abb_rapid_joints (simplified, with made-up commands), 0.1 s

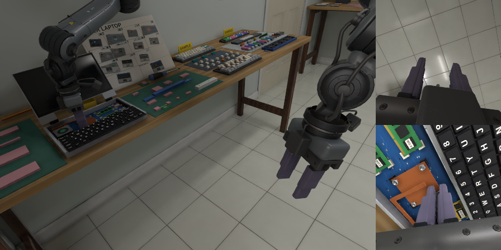R joints 75 15 -117 17 -66 25 133, 633 -370 24, 0 0 -100, 54 84 0, 7. L joints 64 33 -60 47 -73 -16 48, 650 322 77, 19 -18 -97, -70 -72 0, 43. Torso joints 456. Base. Camera 1021 334 446, -69 -46 -55, -51 86 -8
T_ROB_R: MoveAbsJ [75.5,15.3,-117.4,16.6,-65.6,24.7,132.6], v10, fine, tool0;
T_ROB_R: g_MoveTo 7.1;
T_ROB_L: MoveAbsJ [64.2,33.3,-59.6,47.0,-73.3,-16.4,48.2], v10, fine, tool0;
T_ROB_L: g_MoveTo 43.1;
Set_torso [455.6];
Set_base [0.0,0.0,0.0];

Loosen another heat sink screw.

T_ROB_R: MoveAbsJ [76.3,16.2,-119.6,19.2,-64.3,25.8,123.4], v150, fine, tool0;
T_ROB_R: g_MoveTo 0.0;
T_ROB_L: MoveAbsJ [64.2,33.3,-59.5,47.1,-73.3,-16.4,48.3], v10, fine, tool0;
